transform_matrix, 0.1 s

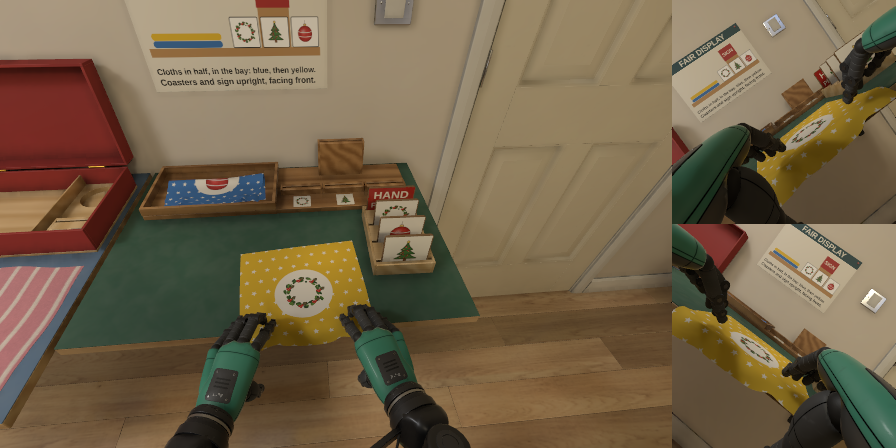R 406 -74 -4, 59 17 -79, 77 19 61, 93, tips 15 -8 124, 21 98 127, 4 101 125, -12 102 122, -27 97 106. L 405 82 -2, 60 -19 -78, -76 18 -63, 93, tips 15 8 124, 21 -98 127, 4 -101 125, -13 -101 121, -28 -101 104. Base. Head -6 35. Camera 139 -8 529, 74 -8 -67, -10 -100 1
right matrix: -0.254 0.766 0.590 0.406 0.967 0.187 0.174 -0.074 0.024 0.615 -0.788 -0.004; gripper: 0.093; thumb: 0.015 -0.008 0.124; index: 0.021 0.098 0.127; middle: 0.004 0.101 0.125; ring: -0.012 0.102 0.122; little: -0.027 0.097 0.106
left matrix: -0.258 -0.757 0.600 0.405 -0.965 0.177 -0.193 0.082 0.040 -0.629 -0.777 -0.002; gripper: 0.093; thumb: 0.015 0.008 0.124; index: 0.021 -0.098 0.127; middle: 0.004 -0.101 0.125; ring: -0.013 -0.101 0.121; little: -0.028 -0.101 0.104
base: 0.000 0.000 0.000
head: -0.100 0.619

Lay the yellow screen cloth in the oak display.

right matrix: -0.255 0.692 0.676 0.417 0.967 0.188 0.172 -0.071 -0.008 0.697 -0.717 -0.004; gripper: 0.074; thumb: 0.015 0.005 0.124; index: 0.021 0.092 0.125; middle: 0.004 0.089 0.125; ring: -0.012 0.091 0.122; little: -0.027 0.086 0.109
left matrix: -0.252 -0.688 0.681 0.415 -0.968 0.181 -0.176 0.076 -0.002 -0.703 -0.711 -0.005; gripper: 0.073; thumb: 0.015 -0.006 0.124; index: 0.021 -0.092 0.125; middle: 0.004 -0.089 0.125; ring: -0.013 -0.088 0.121; little: -0.027 -0.092 0.108
